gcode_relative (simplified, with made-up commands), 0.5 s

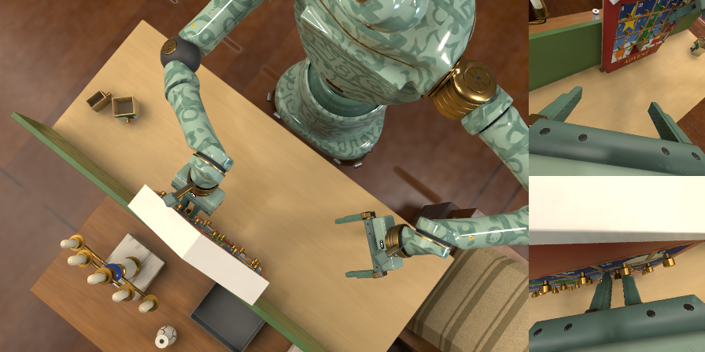R 655 -78 220, 54 0 -84, -1 -100 0, 18. L 500 262 250, 53 -47 -71, -66 -75 0, 110. Base. Camera 569 84 1335, -8 -6 -100, -62 79 0

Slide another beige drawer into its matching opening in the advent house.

T1 G91 G1 X-33.4 Y-10.9 Z-3.8 A-1.9 B1.0 C5.4 S57.8
